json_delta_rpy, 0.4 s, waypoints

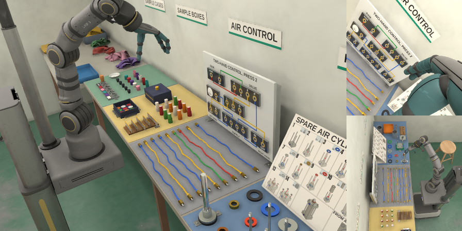R 315 -237 543, 0 0 -100, 100 0 0, 81, tips 13 -10 103, 18 89 104, 3 90 105. Base. Camera -96 -1215 881, 37 80 -48, 87 -48 -12

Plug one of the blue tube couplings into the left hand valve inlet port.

{"arm": {"position": {"x": 0.6, "y": -0.4, "z": 0.4}, "rotation": {"roll": 0.1, "pitch": 0.0, "yaw": 0.0}}, "base": {"forward": 47.2, "left": 36.0, "turn_left": -1.7}}
